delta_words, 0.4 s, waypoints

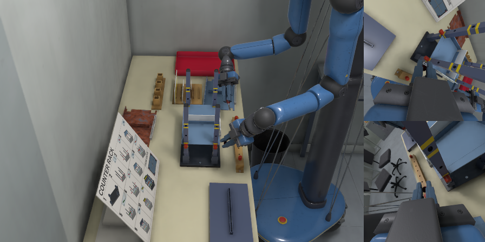R 202 1103 1519, -1 58 -82, -88 38 28, 12. L 166 1078 1197, -54 79 30, -31 -52 80, 13. Base. Camera 1246, 0 63 78, 100 0 0

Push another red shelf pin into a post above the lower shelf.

R left 45 up 28 away 47 tipnear 18 cw 14 tipright 13 close 12 L left 67 up 26 near 23 tipaway 24 ccw 4 tipright 5 close 13 B500500500
